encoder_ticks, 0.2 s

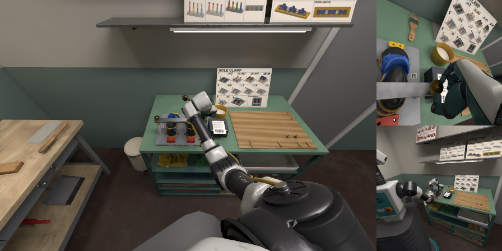R joints 30 17 81 -15 -90 52, 537 -437 153, 0 1 -100, 49 -87 -1, 14, tips 15 26 107, 17 65 108, 7 45 63, -10 43 56, -22 42 51. Torso joints 455. Base. Head -30 45. Camera 60 -45 710, 61 -35 -71, -50 -87 0
2391,2238,2967,1880,1029,2641,14,15,26,107,17,65,108,7,45,63,-10,43,56,-22,42,51,455,0,0,2048,1706,2559

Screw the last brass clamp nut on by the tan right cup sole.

2397,2232,2958,1873,1034,2643,19,15,22,108,17,69,108,7,45,63,-10,43,56,-21,42,51,455,0,0,2048,1707,2559
